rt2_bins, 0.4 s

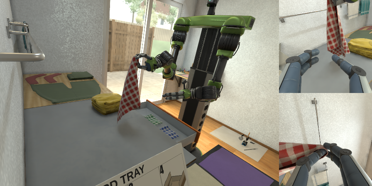R 749 61 1266, 96 -1 28, -28 0 96, 0, tips 0 -4 146, 12 3 148, -12 2 147. L 616 211 1081, 90 -42 -14, -44 -83 -34, 32, tips 0 25 145, 12 -24 147, -12 -25 146. Base. Camera 1238 724 1382, -59 -72 -36, -80 59 12

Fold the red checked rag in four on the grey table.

0 131 127 116 128 130 128 255 128 128 128 128 128 128 128 128 128 118 124 112 119 140 144 190 128 128 128 128 128 128 128 128 128 128 128 128
